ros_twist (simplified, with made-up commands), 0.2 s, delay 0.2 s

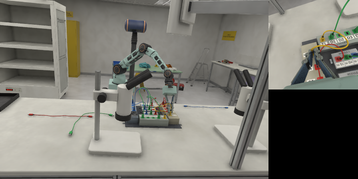R 635 372 92, 58 -1 -82, 0 -100 0, 8. Base. Camera 1758 -45 606, -94 11 -31, 9 99 8

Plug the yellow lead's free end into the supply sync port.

twist: {linear: {x: -0.002, y: 0.005, z: -0.003}, angular: {x: 0.00, y: 0.00, z: 0.00}}
gripper: {position: 0.000}
cmd_vel: {linear: {x: 0.000, y: 0.000}, angular: {z: 0.00}}
